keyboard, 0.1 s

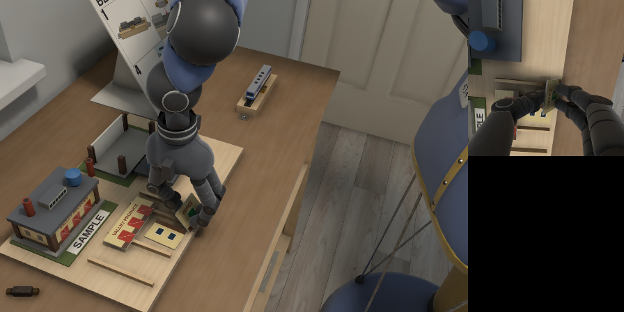R -51 626 552, 4 100 4, 95 -2 -32, 12, tips 0 -8 175, 15 27 178, -15 27 177. Camera 667, 4 67 74, 100 -6 0

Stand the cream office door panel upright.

> d1 x4
